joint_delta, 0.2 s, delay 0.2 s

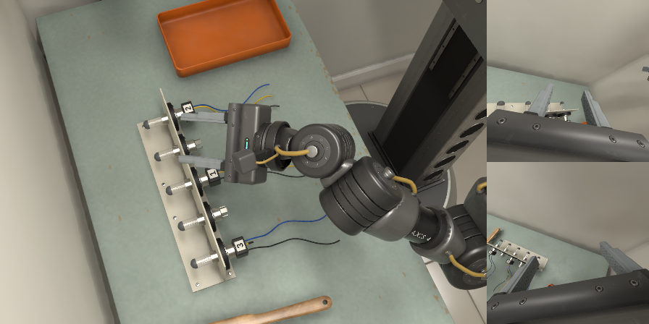R joints 118 -20 118 112 84 -20 -31, 610 -273 352, 60 32 -73, 50 -86 3, 110. L joints 22 20 -20 121 -51 -46 -91, 560 79 239, 71 -59 -39, -39 -78 48, 52. Torso joints 816. Camera 663 456 1016, -19 -36 -91, -92 40 3

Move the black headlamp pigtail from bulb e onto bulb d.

L520381379490501270498500
